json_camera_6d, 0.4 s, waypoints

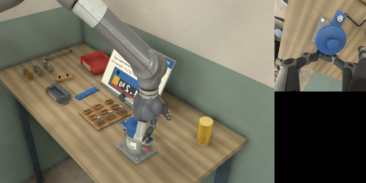R 35 153 1057, 0 83 56, 44 -50 74, 9, tips 0 -17 158, 30 119 161, 0 15 160, -30 119 161. Base. Camera 818, 0 -83 -56
{"arm": {"position": [0.035, 0.153, 1.057], "rotation": [-0.898, -0.249, 0.363, 0.440, -0.501, 0.745], "gripper": 0.009, "thumb": [0.000, -0.017, 0.158], "index": [0.030, 0.119, 0.161], "middle": [0.000, 0.015, 0.160], "ring": [-0.030, 0.119, 0.161]}, "base": [0.000, 0.000, 0.000]}

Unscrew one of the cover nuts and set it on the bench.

{"arm": {"position": [0.035, 0.154, 1.057], "rotation": [-0.271, -0.540, 0.797, 0.963, -0.150, 0.226], "gripper": 0.002, "thumb": [0.000, -0.014, 0.158], "index": [0.030, 0.125, 0.157], "middle": [0.000, 0.012, 0.161], "ring": [-0.030, 0.124, 0.157]}, "base": [0.000, 0.000, 0.000]}
